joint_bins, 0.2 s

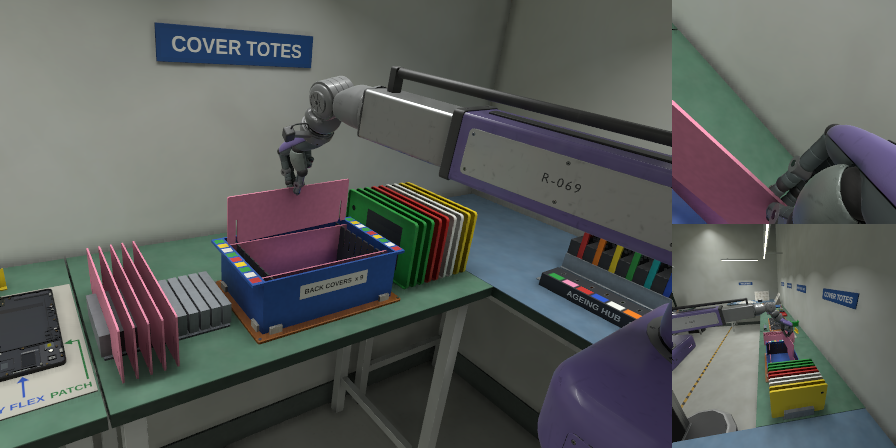R joints -10 94 147 -10 -57 7, 778 110 229, 1 -11 -99, 100 7 0, 0, tips 15 41 122, 23 54 121, 7 54 123, -8 28 65, -17 31 57. Torso joints 691. Base. Camera -21 591 539, 74 -55 -38, -57 -82 9

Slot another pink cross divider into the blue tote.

129 128 128 121 126 140 0 128 128 128 128 128 128 128 128 128 128 128 128 128 128 128 128 128 128 128
